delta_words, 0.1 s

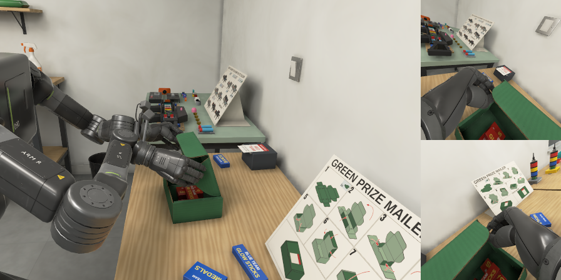R -16 378 766, 70 51 50, 63 -11 -77, 0, tips 18 40 124, 21 55 125, 3 51 125, -12 49 120, -28 49 109. L -73 376 969, 86 51 -7, -15 11 -98, 0, tips 17 -40 124, 20 -55 125, 4 -51 125, -12 -51 121, -28 -50 109. Base. Camera 1325, 1 35 94, 100 -4 0

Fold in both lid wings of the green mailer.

R left 15 down 19 tipaway 1 ccw 1 tipright 5t498518492i499488495m501495497r500500500l500500500 L left 13 down 18 near 7 tipaway 1 cw 1 tipright 5 open 1t499482492i500512496m501506497r500501500 B500500500
